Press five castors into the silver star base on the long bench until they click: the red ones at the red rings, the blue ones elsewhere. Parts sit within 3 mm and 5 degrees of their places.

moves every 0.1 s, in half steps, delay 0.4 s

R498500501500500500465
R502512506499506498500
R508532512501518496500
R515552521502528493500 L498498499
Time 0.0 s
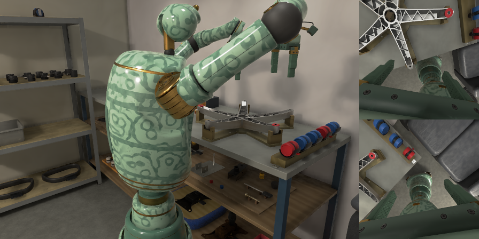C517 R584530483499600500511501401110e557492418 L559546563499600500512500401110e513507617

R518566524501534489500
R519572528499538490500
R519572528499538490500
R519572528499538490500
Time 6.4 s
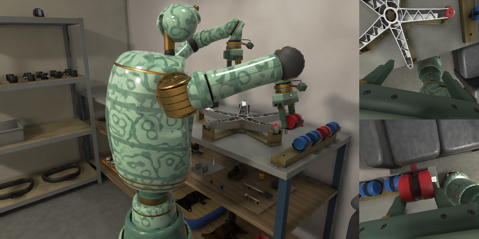C517 R603582499516597480423500436052e572518443 L558546564499600500513500401110e512507617

B506495561
B507494568
B507494573
B507494578
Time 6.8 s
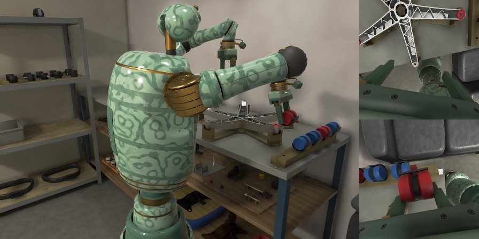C517 R603582513518597482431500428052e579518453 L551546572499600500524500403110e500507620

B508493581
B509493584
B508493585
B508493586
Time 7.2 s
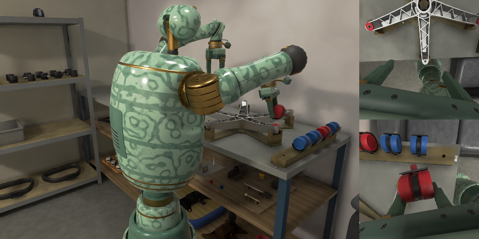C517 R600582536521597486446500416052e587518473 L538546585499600500542500409110e478507622

B508493586
B509493585
B508493582
B508493579
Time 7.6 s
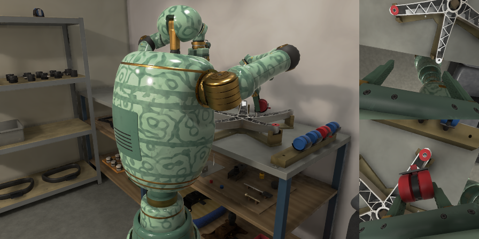C517 R590582564524597491467500406052e592518500 L518546597499600500562500422110e451507619

B507494575
B507494570
B506494564
B506495558
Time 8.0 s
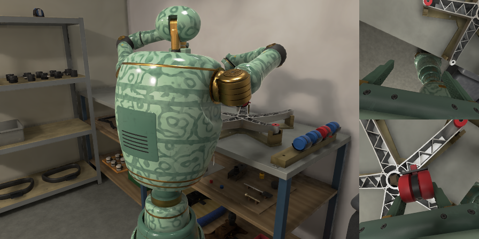C517 R572582589525597497491500400052e590518528 L494546604499600499579500439110e424507608

B505496551
B504496543
B503497534
B502498525
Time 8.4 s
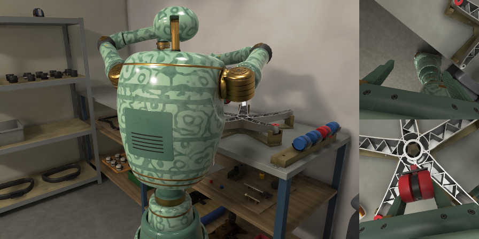C517 R553582607526597503512500401052e584518550 L474546605500600499590500457110e405507595

B502499516
hold
hold
hold
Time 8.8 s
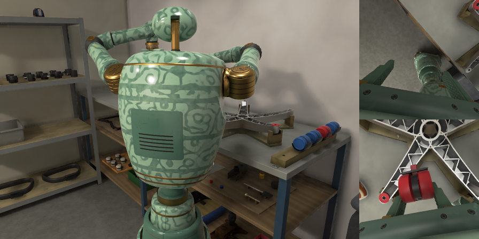C517 R540582615525597506524500403052e577518563 L462546603500600499595500469110e394507585

hold
hold
hold
hold
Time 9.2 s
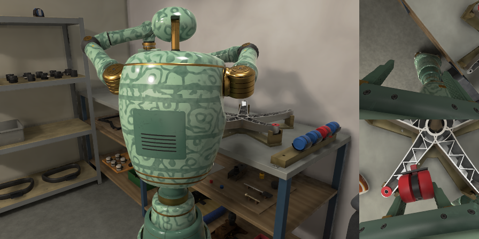C517 R537582617525597507527500404052e576518566 L459546603500600499596500471110e392507582

R500490515500488500500
R499482532501476498500
R497478545501468498500
R496476549501464498500
R494474550502462499500
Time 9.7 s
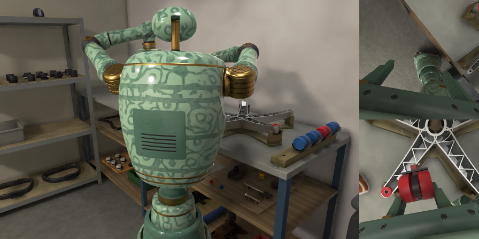C517 R537582617525597507527500404052e576518566 L459546603500600499596500471110e392507582

R494472550502462499500
R490474549501460498500
R488474550501460498500
R484474549502462499500
